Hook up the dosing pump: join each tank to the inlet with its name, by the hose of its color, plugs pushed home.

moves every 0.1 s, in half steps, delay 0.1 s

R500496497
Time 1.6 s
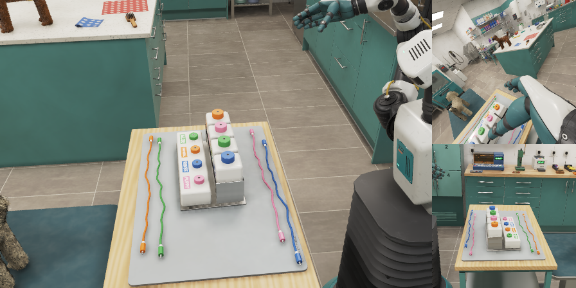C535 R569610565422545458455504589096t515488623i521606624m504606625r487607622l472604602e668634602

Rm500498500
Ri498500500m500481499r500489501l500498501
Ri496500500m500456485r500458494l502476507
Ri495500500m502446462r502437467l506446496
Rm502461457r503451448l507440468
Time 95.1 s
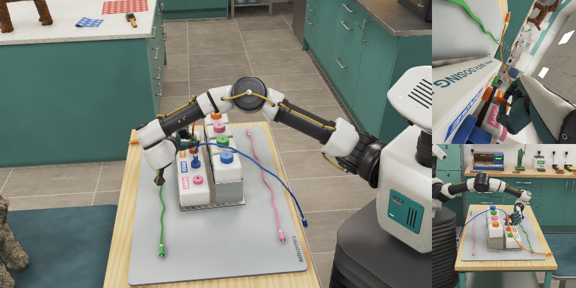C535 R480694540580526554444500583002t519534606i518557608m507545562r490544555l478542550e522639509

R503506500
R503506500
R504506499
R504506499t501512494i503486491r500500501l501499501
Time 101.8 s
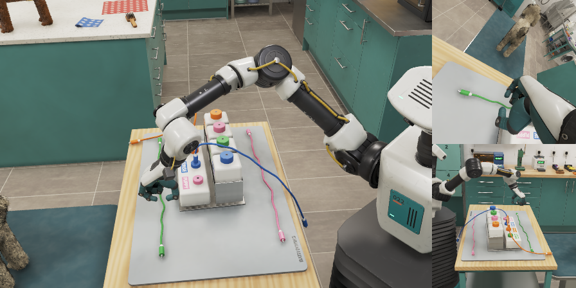C535 R460694462516599502402516514013t517527606i517567608m507544574r490540566l479539559e535618508

R500528443472478517500
R500540446472478517500
R499560455477482513500
R502574466483486510500
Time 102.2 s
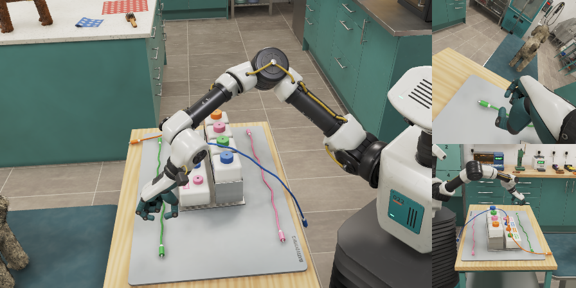C535 R459700449506599484400505495013t517527606i517567608m507544574r490540566l479539559e533622511

R502570482490492507500
R503554494
R503528500
hold
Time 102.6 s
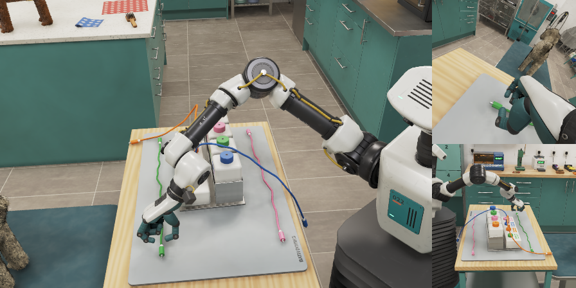C535 R459715444503597476401500488013t517527606i517567608m507544574r490540566l479539559e528627509

hold
hold
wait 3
R503498500
hold
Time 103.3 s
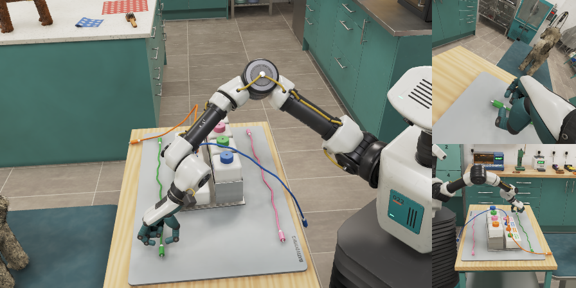C535 R459716444503597476401500489013t517527606i517567608m507544574r490540566l479539559e528627509

hold
hold
R504504499503500500500
R504514499
R504522499504498502500
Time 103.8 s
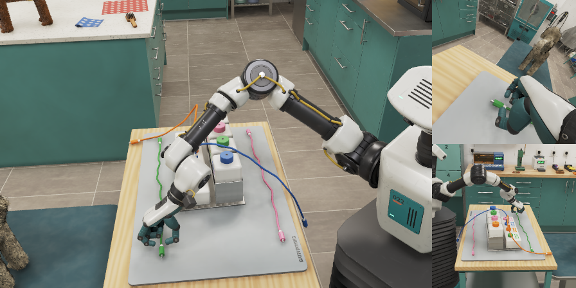C535 R459717444503597477401500488013t517527606i517567608m507544574r490540566l479539559e528627508

R504524499504498502500
R504520499
R503514500
hold
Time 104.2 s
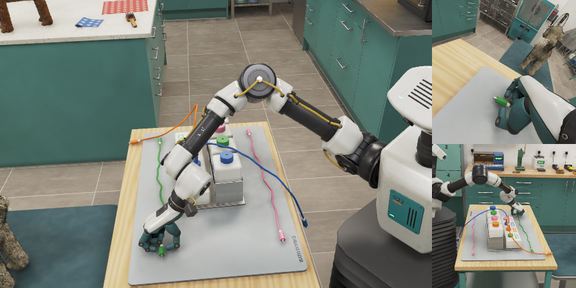C535 R459722444503598479401500488013t517527606i517567608m507544574r490540566l479539559e526628505

hold
Rt500504500i500495500
R504498499
Ri500495500
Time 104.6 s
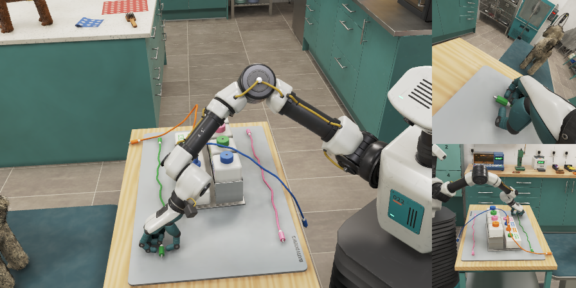C535 R459723444502598479401500488010t517529606i518565608m507544574r490540566l479539559e526628504

Rt500503500i500495500
Ri500495500
Rt500502500i500495500
Rt500499500i500499500
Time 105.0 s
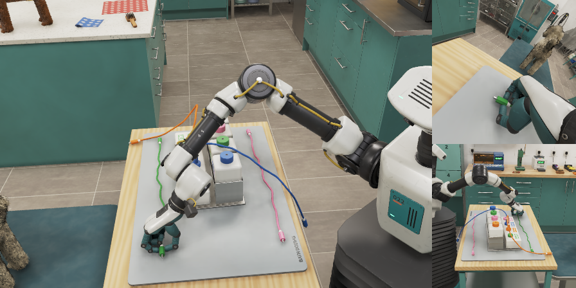C535 R459723444502598479401500488005t517532606i518559608m507544574r490540566l479539559e526628504

Rt501509496i502491495m500500499r500500499l500500499
Rt503519490i504483488m500500497r500500497l500500497
Rt503525485i505478484
Rt503522487i504480486m500500497r500500497l501500497
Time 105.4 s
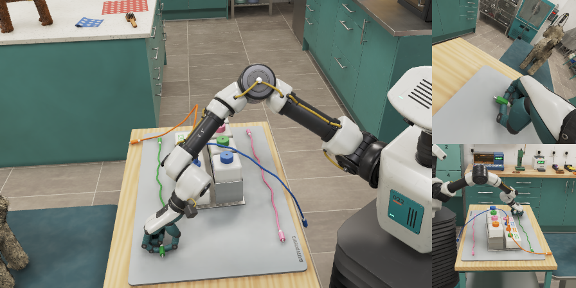C535 R459723444503598479401500488001t518534605i519557607m507544572r490540564l479539558e526628504

Rt503519490i504482489m500500497r500500497
Rt502514493i503485492m500500497r500500497l501501498
Rt501510496i502489495m500500497r500500497l500500498
R503498500t501510495i502488494m500500497r500500497l500500498
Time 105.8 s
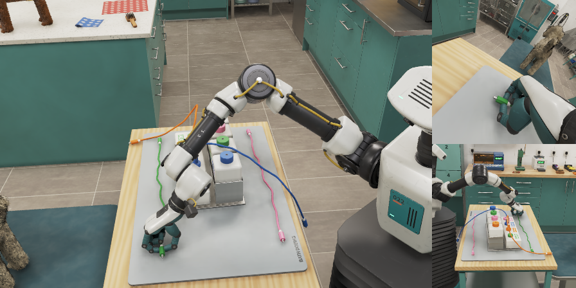C535 R459723444502598479401500488001t518534605i518558607m507544568r490540560l479540555e526628504

Rt501512494i502487493m500500497l500500498
Rm500500497r500501498l500501498
Rt502513493i502486492m500500497
Rm500501498r499501498l500501499
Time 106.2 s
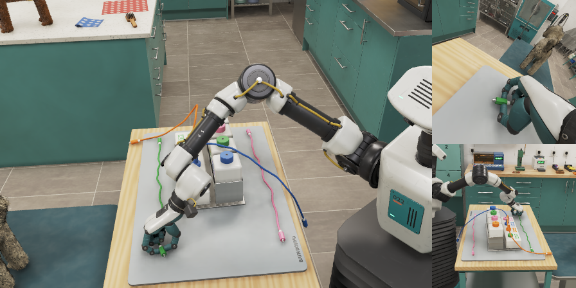C535 R459723444502598479401500488001t517535605i524557608m507544564r491541558l479540552e526628504

Ri498486491r499501499l500501499
Rt504516491i502484489
Rt504518489i503482487r500502499
Rt504521487i503479485
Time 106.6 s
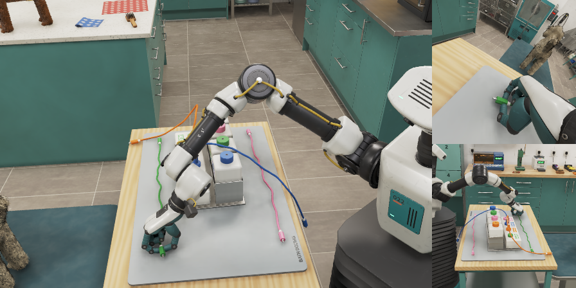C535 R459723444502598479401500488002t518535605i519558607m507545563r490542556l478542551e526628504

Rt503523486i505478484
Rt503524485i505477483
R504486499
R504466499
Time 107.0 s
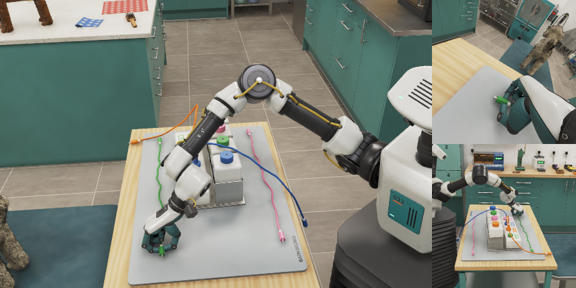C535 R459723444502598479401500488001t518535605i519557607m507545563r490543556l478542551e526628504

R504440502t504522486i505478484
R507418505501498501500t503518490i504481488m500501499r500501499l500501499
R508400512504496502500t502514493i503485491m500501498r500501498
R510392517506496500500t501510495i502488493
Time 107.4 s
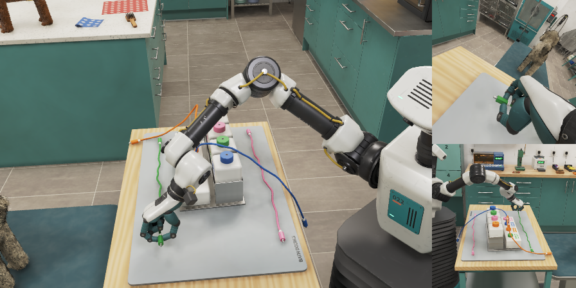C535 R459710445502598480401499487002t518535605i518558608m507546562r490543555l478542550e529626509

R514392528508494500500m500499500r499500500
R517392536511494503500t502513493i503486491
R521394543513492505500t502516491i504483489m500500501r500500501l500499501
R524400551515492505500t502518489i504481487
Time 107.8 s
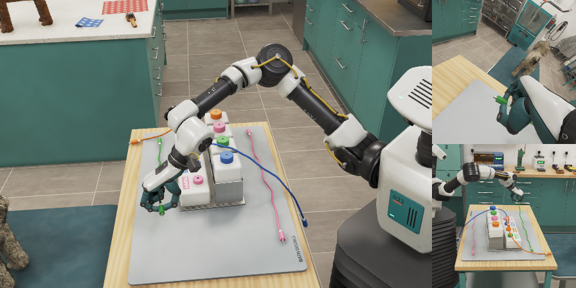C535 R462688452501599486401498483002t518535605i519558608m507545561r489543555l478543550e537622518

R527404556517490506500t503521488i505479485
R528408561517490506500t503523486i505478483m500500501
R528412564520490507500t503524485i505477482
R529414565521492508500
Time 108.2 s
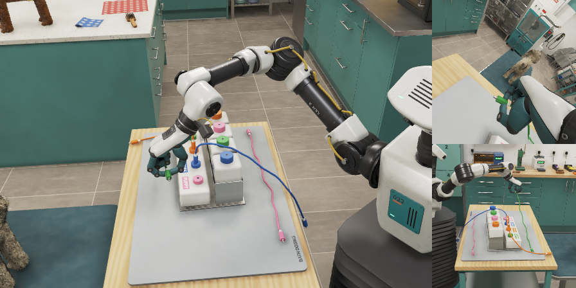C535 R466669464497600497403496476001t518535605i519557608m507545562r490544555l478542551e546621528

R531416567521492508500
R529420565520490507500
R526432558517492506500
R522448545514494506500
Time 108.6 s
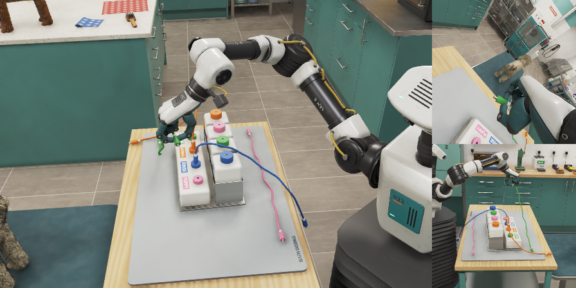C535 R472653479491599510405495469001t518535605i519558608m507545563r490544555l478542551e553622536

R514466528510496505500t503520488i504479485m500500499
R508482512t502516492i503483489m500500498r500501499l500501499
Rt502511495i502487492
Rt502510496i502488493r500500499
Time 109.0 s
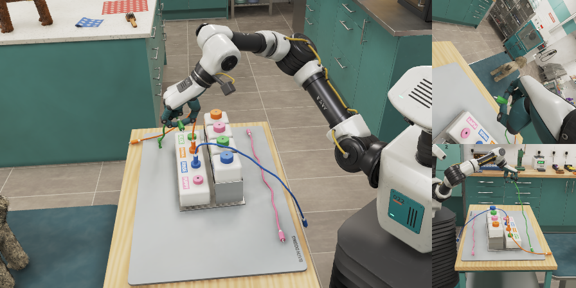C535 R474648484488598515406494466002t518535605i519558608m507545561r490544555l477542550e557622538

Rt502510495m500500501r500499500l501500500
hold
hold
hold
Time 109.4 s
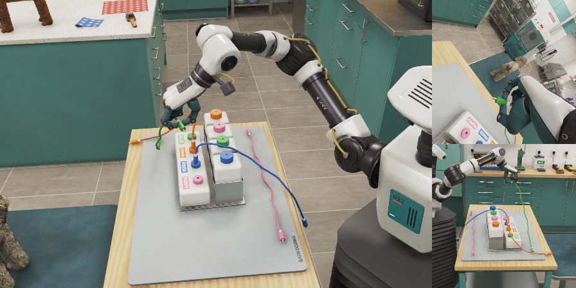C535 R473648484488598515406494466002t518534606i521557608m507545562r490543555l478542550e557622538

B499500500
B494504499
B485510497
B473518494
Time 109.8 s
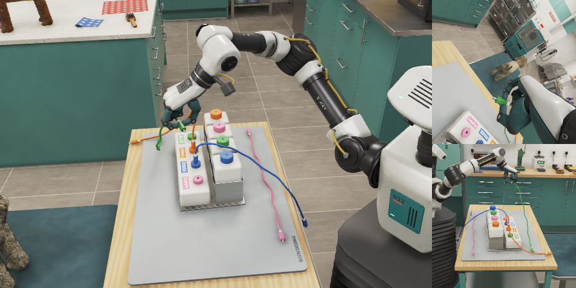C535 R474648484489598515406494467002t518534606i521557608m507545562r490543555l478542550e558622538

B463525492
B456530490
B451532489
B447534489
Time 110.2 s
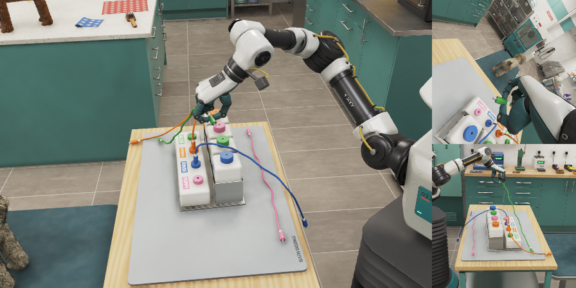C535 R497647490488598515405493469002t518534606i521557608m507545562r490543555l478542550e578622542

B448534489
Rt503511495r499500501l500499501 B451533489
B456530490
B463525492
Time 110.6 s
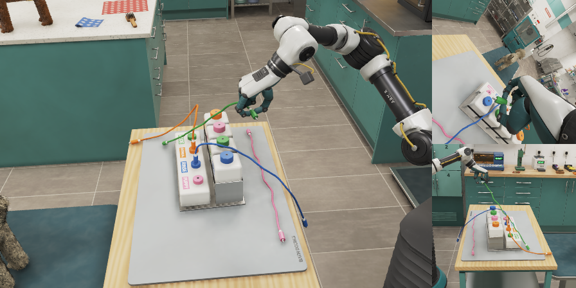C535 R524647497489598516404494472002t518534606i521557608m507545562r490543555l478542550e607622545

B472519494
B483512496
B493504498
hold
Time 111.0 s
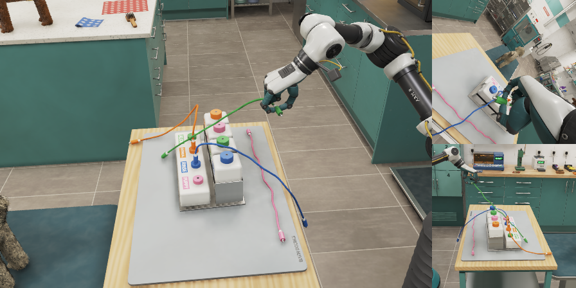C535 R538647500489598516404493474002t519534606i521557608m507545562r489543556l478542551e624623547

hold
hold
hold
hold
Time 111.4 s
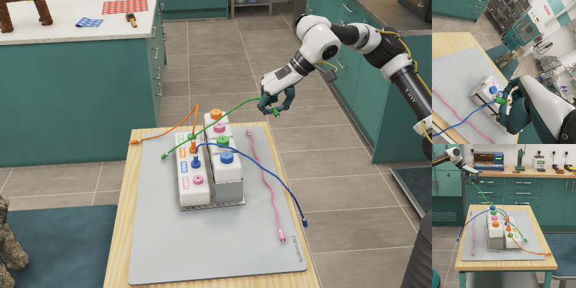C535 R536648500489598516404494474002t519534606i521557608m507545562r489543556l478542551e624623547

hold
hold
hold
hold
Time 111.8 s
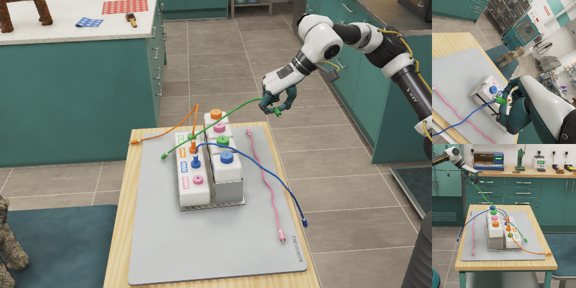C535 R537648500489598516404494474002t519534606i521557608m507545562r489543556l478542551e624622547

R504496499501500501500t504511494i500488492
R499498501510500505500
R489500502518502508500
R481504503525502513500t501511495i502489494
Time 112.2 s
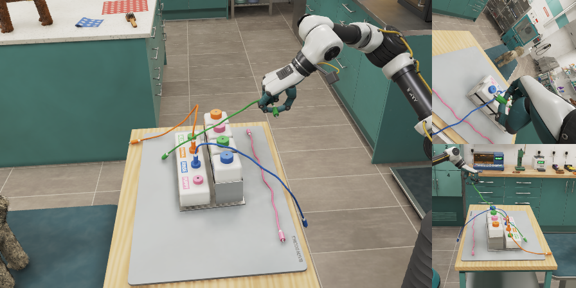C535 R536648500487597520404493473003t522534606i518557607m507545562r489543556l478542551e624622547

R477508505532500514500
R474508507535500514500
R474508507535500514500t499511495
R474508507536498516500
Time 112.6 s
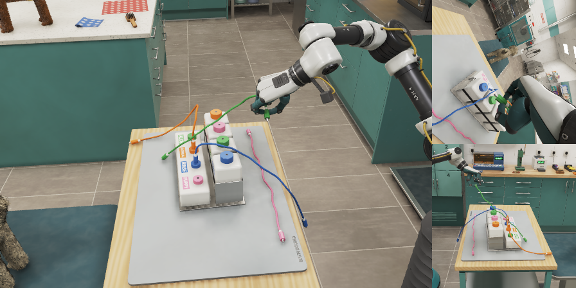C535 R530650502479589541405490472003t522534606i518557608m507545562r489543556l478542551e624616542

R473510509536496516500
R473510509536496513500
R471510510535496512500
R473512511536494510500
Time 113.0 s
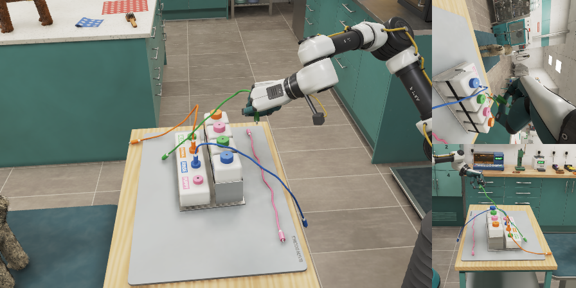C535 R523652505469573561406488467003t521534606i518557608m507545562r489543556l478542551e622612536

R471514513536494510500
R471516513536494510500
R470518514536494510500
R469520517536494510500
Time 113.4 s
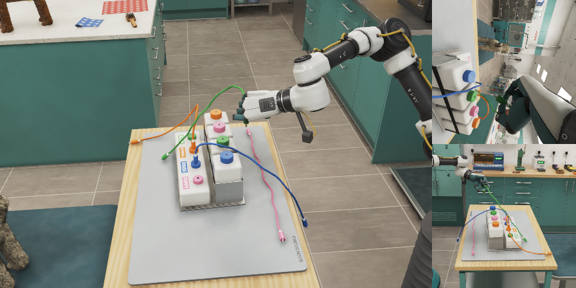C535 R516655508462552576409491460003t521534606i518557608m507545562r489543556l478542551e618610530

R469522520536494510500
R468528524538492509500
R465534529536492507500
R463548539531494507500
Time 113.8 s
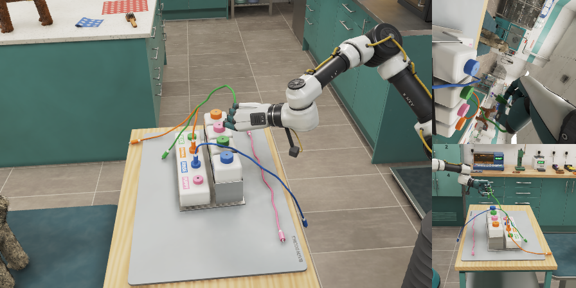C535 R508660513455528585411496454003t521534606i518557608m507545562r489543556l478542551e611613528

R462556545525496507500
R473552541515498505500t499513494i503487492
R483538532t499512494i503488492
R495518518t499511495i502489493
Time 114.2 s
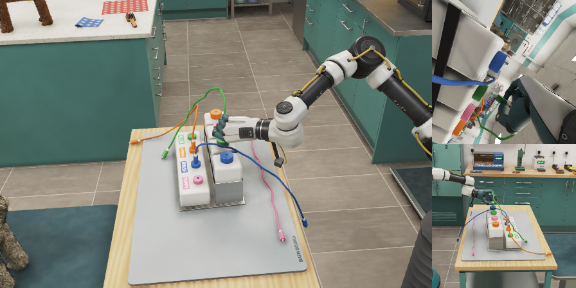C535 R501671522452514587413500451002t520534606i518557608m507545562r489543556l478542551e604623531

hold
hold
hold
hold
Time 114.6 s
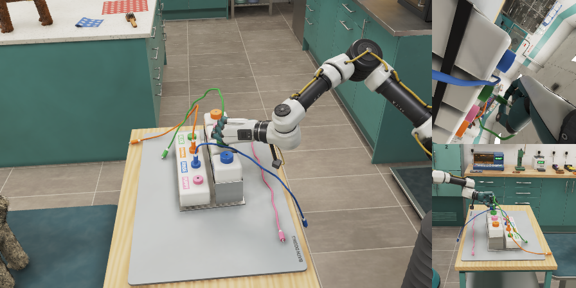C535 R500673523452514587413500451003t520534606i518557608m507545562r489543556l478542551e603626533

hold
R501498499503500492500
R503500497506500486500
R503502497508500488500
R504504499506500492500
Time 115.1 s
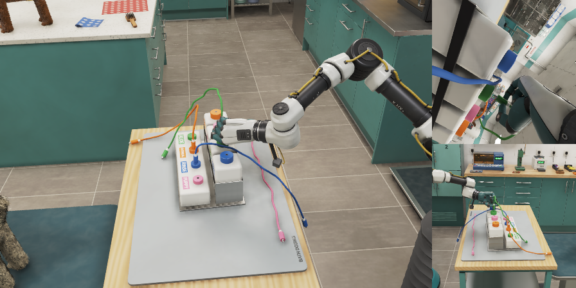C535 R500673523453514587413505451003t519534606i518557608m507545562r489543556l478542551e603625532

R503506500503500494500
R503506500
R504506499
R504506499
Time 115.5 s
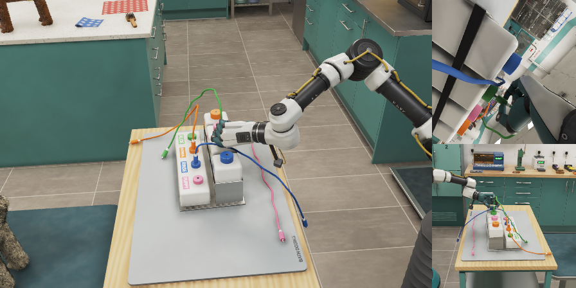C535 R500675523453514587413510452003t519534606i518557608m507545562r489543556l478542551e602625531

Rt500512494i503487492
Rt500515492i503485490
Rt501518490i504482488
Rt502520488i505480486
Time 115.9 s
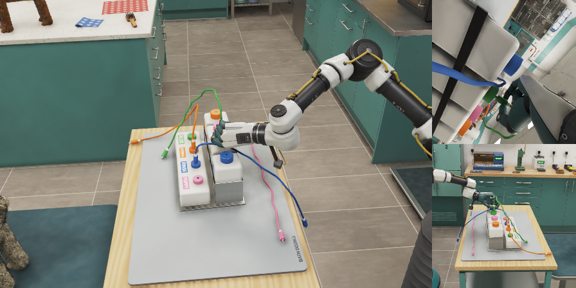C535 R500676523453514587413510452002t518534606i518558608m507545562r489543556l478542551e602625531

R504502499t503522486i505478484
Rt503524485i506477482
hold
hold
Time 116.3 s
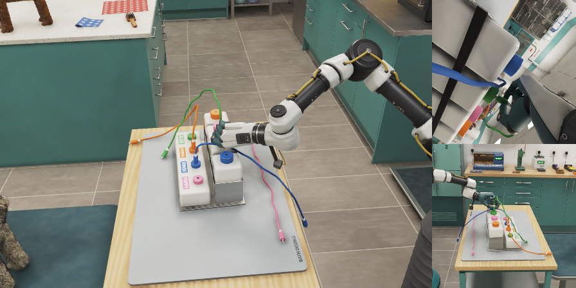C535 R500676523453514587413510452001t518535605i518558607m507545562r489543556l478542551e602625531

R506504500
R506506500
R504508502
R506512503
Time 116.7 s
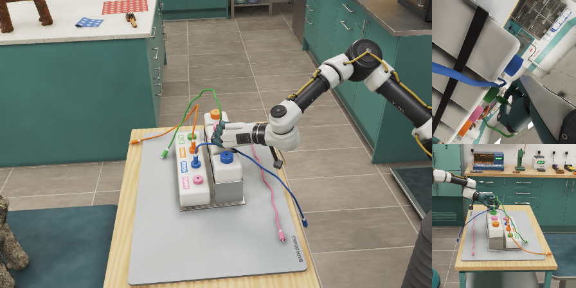C535 R500676523453514587413510452001t518535605i518558607m507545562r489543556l478542551e602625531

R507512502
R507514502
R507516502
R507518502
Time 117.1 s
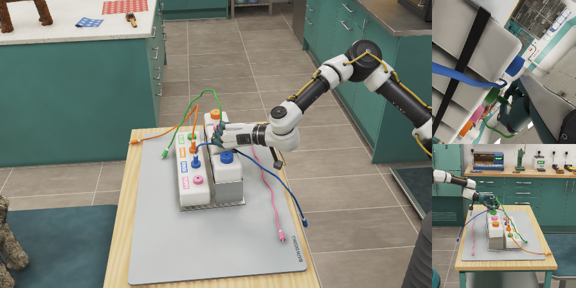C535 R500677523453513587413510452001t518535605i518558608m507545562r489543556l478542551e601626531

R507518502
R507520502
hold
R506514500
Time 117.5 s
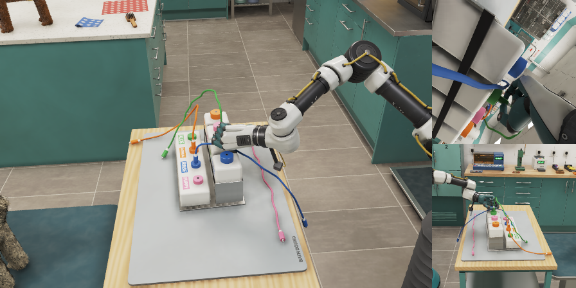C535 R500678524453513587413509452001t518536605i518558608m507545562r489543556l478542551e601627531

hold
hold
R506510500
R506506500t502518490i504481488
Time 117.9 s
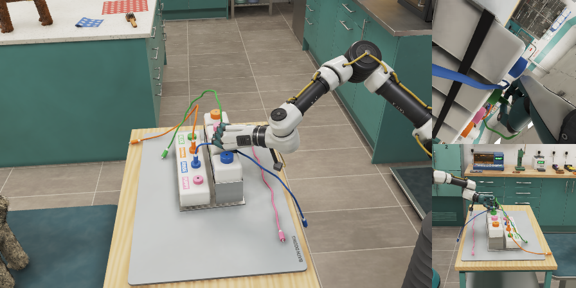C535 R500678524453513587413509452001t517536605i518558608m507545562r489543556l478542551e601627531

R506502500t501507497i502493497
R506500500t500499500i500501500
Rt500497500i500502500
Rt500495500i499503499
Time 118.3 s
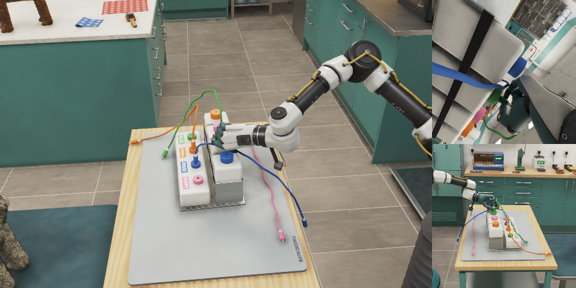C535 R500678524453514587413510452004t518534606i518560608m507545562r489543556l478542551e601626532

R504496499t500493501i499505499m500499505r500498503l501499504
R507494493t500494501i499507499m500499506r500499503l501499503
R517490480t500498501i500504500m500500506r500498506l501498505
R523490463i500501500m499500506r500500504l501499504
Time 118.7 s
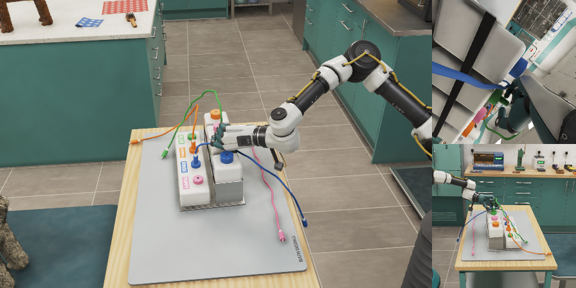C535 R501678523453514587413510452014t517527606i517567607m507544567r490542559l478540554e601626532

R528488450m499499505r500500504l500500503
R531488445m500499504r500500502l500500502
R528490450r500500502l500500502
R523490463r500500502
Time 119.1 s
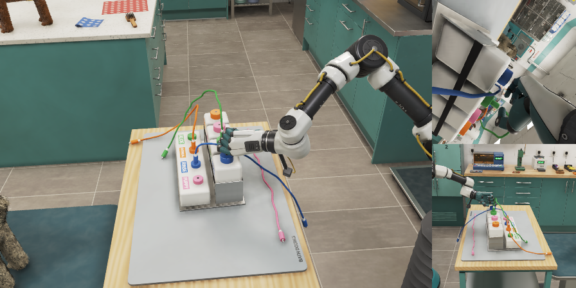C535 R506676513453514587413510452013t518527607i517567607m506543573r490541564l478539558e601619523

R512494481m500500501l501500501
R507496493r500499501
hold
hold
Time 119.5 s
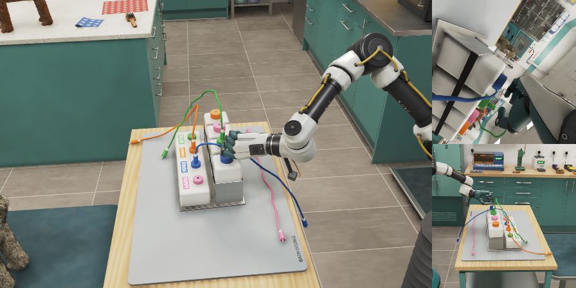C535 R508676509453514587413510452012t518528607i517567607m506543574r490541566l479539559e602615517

hold
R524494500493504498500t499496499i499503500
R548494502485508498500
R573496503478512496500t500497500
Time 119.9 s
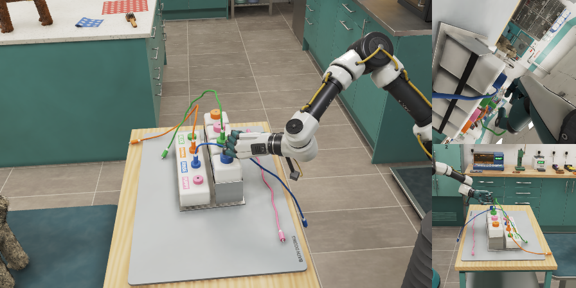C535 R511676509455517588412510453015t517526606i517568607m506543574r490540566l479539559e602615518

R588500504473516492500
R596502505472520490500
R598504503472520490500
R595508503474520489500
